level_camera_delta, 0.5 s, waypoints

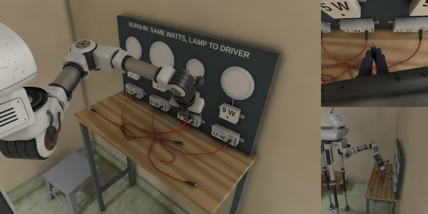R 117 528 736, 24 86 44, 87 0 -49, 10. Base. Camera 680, 0 55 83, 100 0 0

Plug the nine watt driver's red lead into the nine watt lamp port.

R601495455502526499490 B500500500
